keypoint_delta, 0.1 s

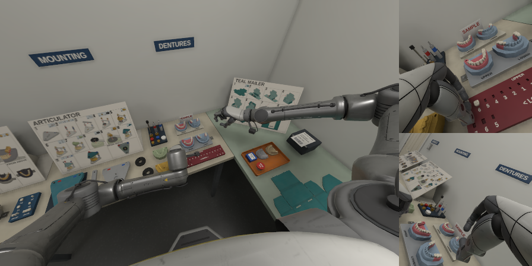R 105 506 524, -47 85 24, -76 -52 39, 6, tips 17 35 123, 19 66 124, 7 47 80, -10 44 71. L -98 667 397, 12 99 8, 42 2 -91, 0, tips 18 -40 122, 19 -60 124, 7 -48 75, -11 -45 66. Base. Head -12 48. Camera 1526, 0 75 66, 100 0 0

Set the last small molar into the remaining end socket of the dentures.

R500500500497497501504502498t499499500i500500500m500500500r500500500 L500502500t500501500i500499500m500500501r500500500 B500500500
